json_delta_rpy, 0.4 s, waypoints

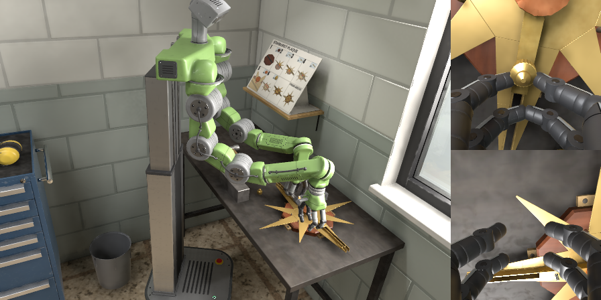R 519 -281 922, 0 0 -100, -43 90 0, 38, tips 19 -27 146, 18 27 147, -18 27 146, -18 -27 146. L 481 -39 876, -1 0 -100, -76 -65 1, 15, tips 19 13 145, 18 -18 146, -18 -5 141, -18 5 141. Base. Camera 240 -1458 1864, -5 88 -48, 100 8 5

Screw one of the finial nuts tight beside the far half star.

{"right": {"position": {"x": 1.4, "y": -2.7, "z": -1.6}, "rotation": {"roll": 0.2, "pitch": 0.1, "yaw": 0.0}, "thumb": {"thumb_x": 0.0, "thumb_y": 0.3, "thumb_z": -0.2}, "index": {"index_x": 0.0, "index_y": 0.1, "index_z": -0.4}, "middle": {"middle_x": 0.0, "middle_y": -0.2, "middle_z": 0.1}, "ring": {"ring_x": 0.0, "ring_y": -0.4, "ring_z": 0.1}}, "left": {"position": {"x": 1.7, "y": -2.8, "z": 1.4}, "rotation": {"roll": -0.4, "pitch": -0.4, "yaw": -1.2}, "grip": 0.04, "thumb": {"thumb_x": 0.0, "thumb_y": 1.1, "thumb_z": 0.1}, "index": {"index_x": 0.0, "index_y": -0.8, "index_z": 0.7}, "middle": {"middle_x": 0.0, "middle_y": -0.7, "middle_z": 0.8}, "ring": {"ring_x": 0.0, "ring_y": 0.7, "ring_z": 0.8}}, "base": {"forward": 0.3, "left": -0.4, "turn_left": -0.1}}
